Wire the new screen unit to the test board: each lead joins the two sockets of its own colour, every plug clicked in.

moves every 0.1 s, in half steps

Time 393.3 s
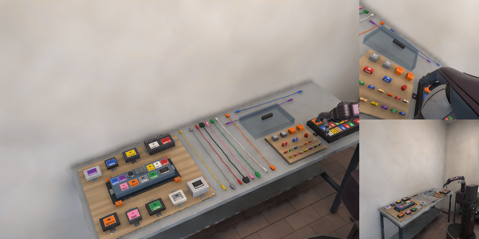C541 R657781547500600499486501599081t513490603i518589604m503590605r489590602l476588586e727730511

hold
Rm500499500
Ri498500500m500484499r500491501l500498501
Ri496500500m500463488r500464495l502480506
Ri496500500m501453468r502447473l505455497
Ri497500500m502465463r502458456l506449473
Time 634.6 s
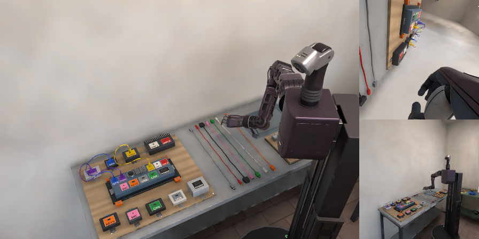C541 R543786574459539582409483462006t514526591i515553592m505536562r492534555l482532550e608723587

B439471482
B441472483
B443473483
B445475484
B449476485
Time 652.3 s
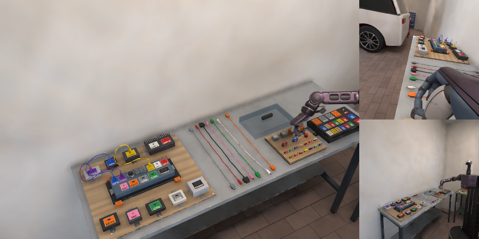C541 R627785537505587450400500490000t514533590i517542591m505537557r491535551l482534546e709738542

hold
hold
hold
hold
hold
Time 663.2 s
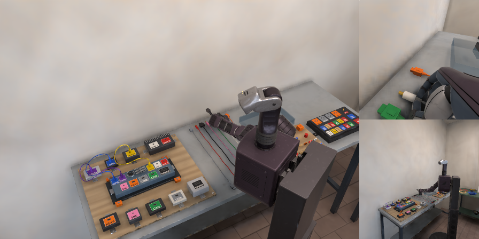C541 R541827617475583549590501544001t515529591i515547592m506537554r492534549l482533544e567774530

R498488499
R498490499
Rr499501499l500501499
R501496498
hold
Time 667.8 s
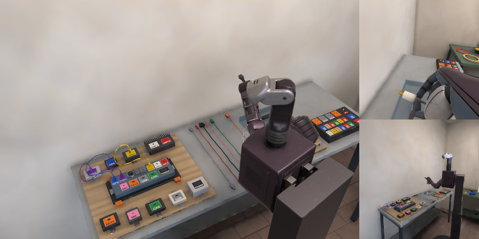C541 R587766595489583554598500519001t515529591i515547592m506538553r491535547l482535543e572754505

B473529434
B476525442
B480521452
B486514467
B493507483
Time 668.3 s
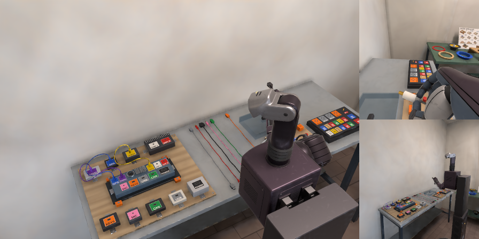C541 R616766573499583556600500502001t515529591i515547592m506538553r491535547l482535543e586754486

hold
hold
hold
hold
hold
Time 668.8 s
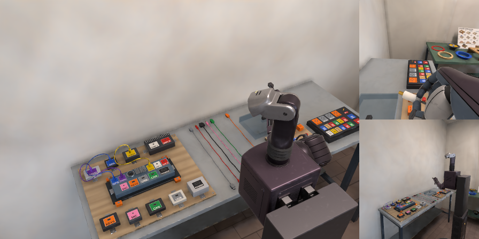C541 R616766574499583556600500502001t515529591i515547592m506538553r491535547l482535543e586754485

hold
R491494503500492494500e490500499
R480486504497482489500e480500496
R471478505497472482500e485502495
R466476508496468480500
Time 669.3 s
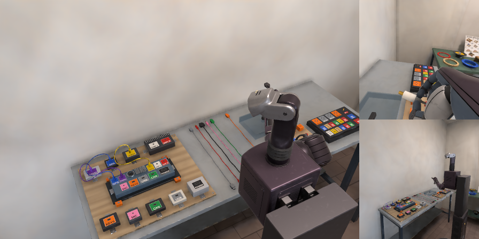C541 R612763575499584554599492515001t515529591i515547592m506538553r491535547l482535543e584754484

R465474510497466478500
R465474510497466478500
R465472510497466478500
R463472509497466478500
R463472509495464477500
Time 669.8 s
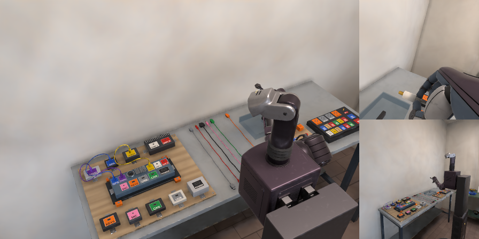C541 R605757577499586551589477540001t515529591i515547592m506538553r491535547l482535543e585755484

R463474509495464477500
R465474510497464478500
R465474510497466478500
R463474509497466478500
R463474509497466478500
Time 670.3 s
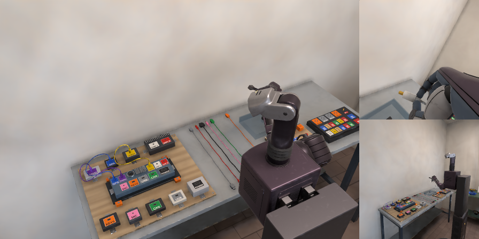C541 R595750580502588547565463567001t515529591i515547592m506538553r491535547l482535543e588754485

R463472509496464480500
R463472509496464480500
R465472510497466478500
R465474512497466478500
R465474510497466478500
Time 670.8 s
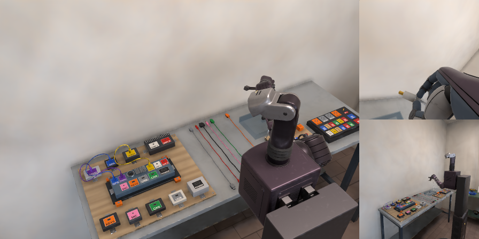C541 R587744583505589545535456583001t515529591i515547592m506538553r491535547l482535543e592751488

R463474509497466478500
R463474509495466477500
R463474509494464479500
R465472510496464480500
R466472508497466478500
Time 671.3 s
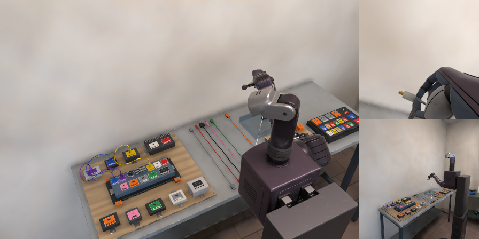C541 R578737586508590543500457590001t515529591i515547592m506538553r491535547l482535543e595746493

R463474509497466478500e519466525
R463474509497466478500e521462526
R463474509496466480500
R464472507496464480500
R464472507495464477500
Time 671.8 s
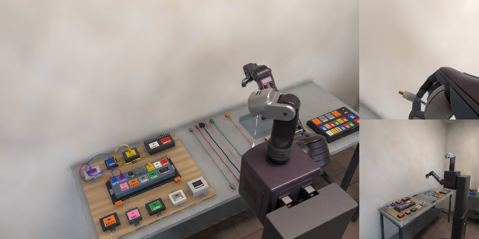C541 R570731589512589543466463587001t515529591i515547592m506538553r491535547l482535543e597737499

R464474507495466477500
R463474509497466478500
R463474509496466480500
R463472509497464478500
R463472509497464478500
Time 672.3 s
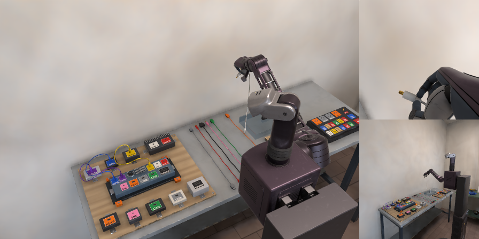C541 R562725591516588544439474575001t515529591i515547592m506538553r491535547l482535543e595726504

R464472507497466478500
R464468507497466478500
R464456507495466477500
R466440508496468480500
R475414505498478487500
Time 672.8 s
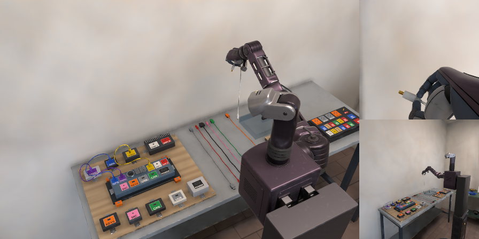C541 R554715594520587546417490555001t515529591i515547592m506538553r491535547l482535543e588709508

R487396500500488494500
R497400497
R499418496
R499454496
R499482497
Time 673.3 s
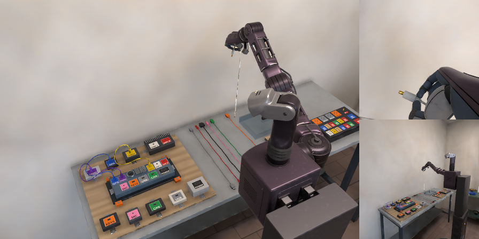C541 R552695594519586546414492550001t515529591i515547592m506538553r491535547l482535543e582688508

hold
hold
hold
hold
hold
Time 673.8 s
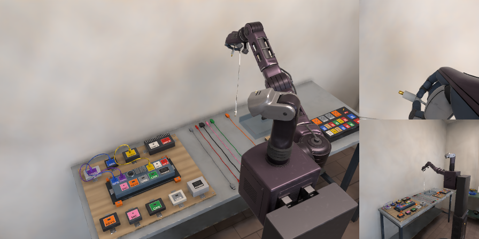C541 R552695594519586546414492550001t515529591i515547592m506538553r491535547l482535543e582688508

hold
hold
hold
hold
B504503495
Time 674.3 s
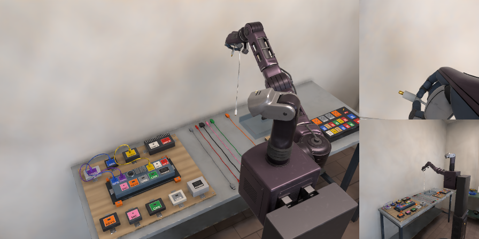C541 R552695594519586546414492550001t515529591i515547592m506538553r491535547l482535543e582688508

B513509485
B525516472
R491504503499500497500 B535522461
B543526453
B549530446
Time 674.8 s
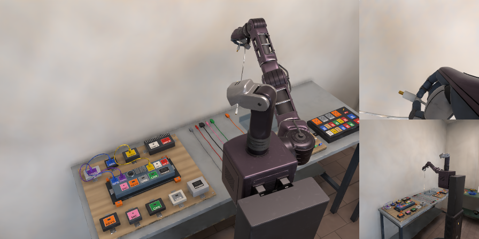C541 R562695605526586543421493561001t515529591i515547592m506538553r491535547l482535543e580687515

B552532442
B554533440
B552532441
B549530444
B542525453
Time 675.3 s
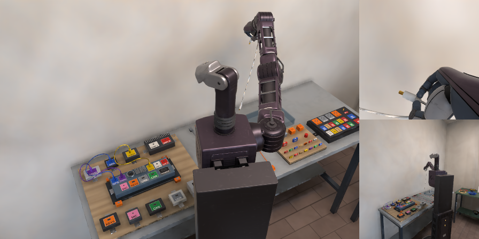C541 R580695621535586536436493577001t515529591i515547592m506538553r491535547l482535543e578687528

B533520463
B523515473
B513509485
hold
hold
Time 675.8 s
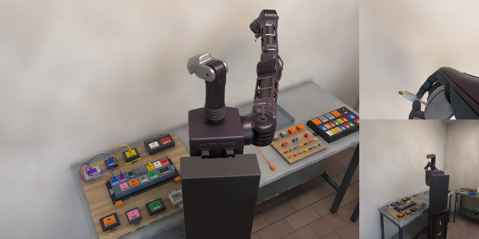C541 R587695625537586534442493581001t515529591i515547592m506538553r491535547l482535543e579687534

hold
hold
hold
hold
R499498497
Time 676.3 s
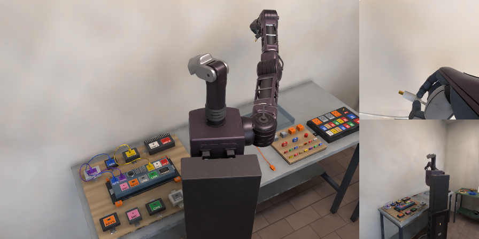C541 R587695625537586534442493581001t515529591i515547592m506538553r491535547l482535543e579687534

Re494494498
Re490490497
Re485484495
Re483476493
Re482472490
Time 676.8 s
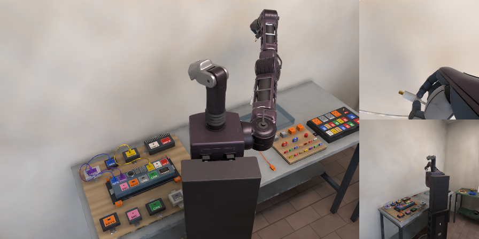C541 R587695625537587534442493581001t515529591i515547592m506538553r491535547l482535543e576684533

R499500497e486476491
R499500497e491488495
hold
hold
hold
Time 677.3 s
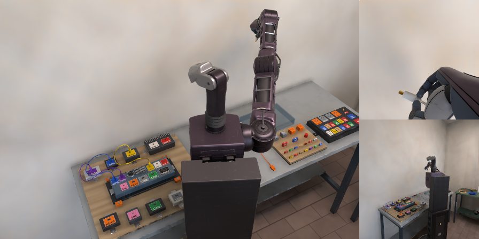C541 R587695625537587534442493581001t515529591i515547592m506538553r491535547l482535543e574681532

hold
hold
hold
hold
hold
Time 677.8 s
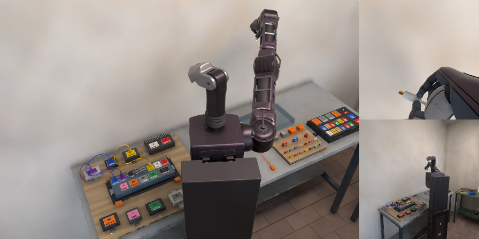C541 R587695625537586534442493581001t515529591i515547592m506538553r491535547l482535543e574681532

hold
hold
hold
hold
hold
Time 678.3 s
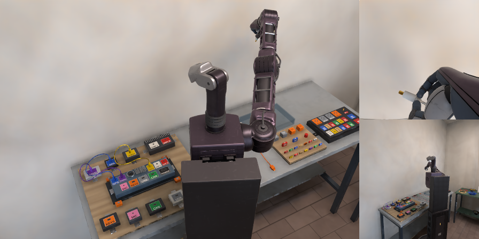C541 R587695625537586534442493581001t515529591i515547592m506538553r491535547l482535543e574681532

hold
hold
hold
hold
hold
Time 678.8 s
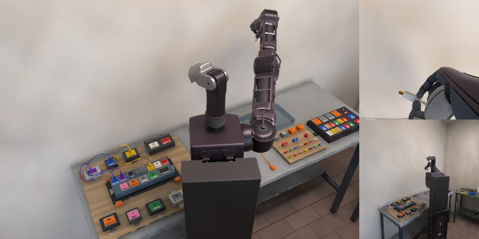C541 R587695625537586534442493581001t515529591i515547592m506538553r491535547l482535543e574681532

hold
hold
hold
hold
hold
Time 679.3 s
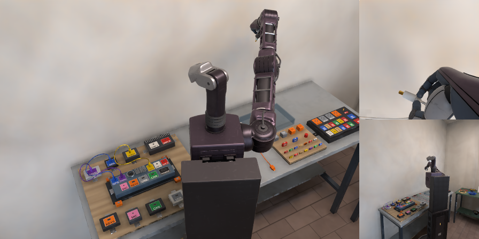C541 R587695625537586534442493581001t515529591i515547592m506538553r491535547l482535543e574681532

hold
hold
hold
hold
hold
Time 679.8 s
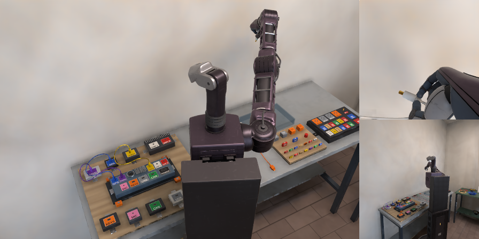C541 R587695625537586534442493581001t515529591i515547592m506538553r491535547l482535543e574681532

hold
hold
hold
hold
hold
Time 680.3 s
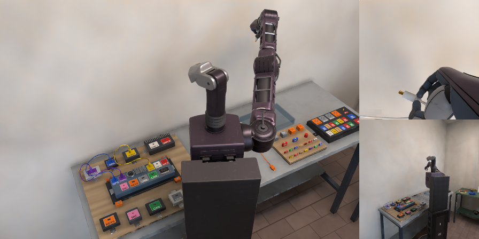C541 R587695625537586534442493581001t515529591i515547592m506538553r491535547l482535543e574681532

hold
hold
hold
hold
Re495486496
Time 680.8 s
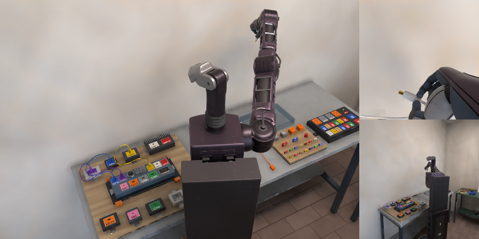C541 R587695625537586534442493581001t515529591i515547592m506538553r491535547l482535543e574681532

hold
R497498497e493484496
Re494490494
hold
R499500497
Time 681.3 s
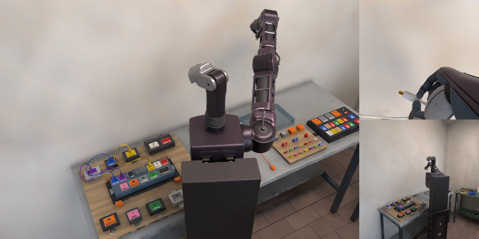C541 R587695624537586534442493581001t515529591i515547592m506538553r491535547l482535543e573678531

hold
hold
hold
hold
hold
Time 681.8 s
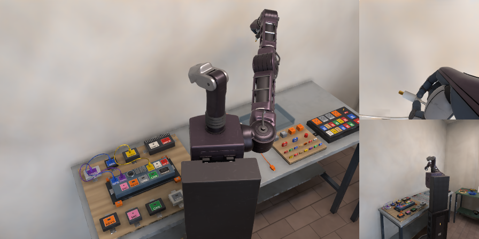C541 R587695624537587534442493581001t515529591i515547592m506538553r491535547l482535543e573678531

hold
hold
hold
hold
R494498494502496501500e525548514
R484500484500492500500e541586515
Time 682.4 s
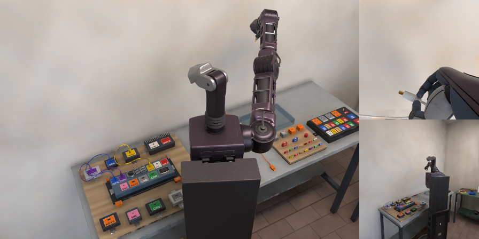C541 R587695624536586535441493580001t515529591i515547592m506538553r491535547l482535543e574681531

R480504477500490500500
R481502475500488500500
R476498469500486500500e540534494
R462498454500476500500e567526480
R447504437500466500500e586528467
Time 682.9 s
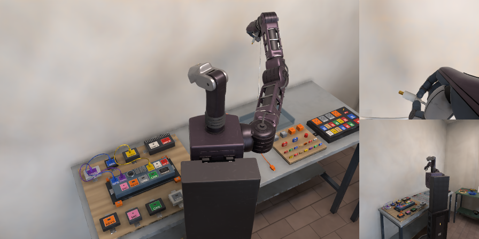C541 R580694616532586540430493571001t515529591i515547592m506538553r491535547l482535543e586695531

R439510423497460501500e581522465
R435508422497458501500e565512466
R434504424497458501500e555500467
R434504424499458502500e551492466
R437504423499458502500e547486465
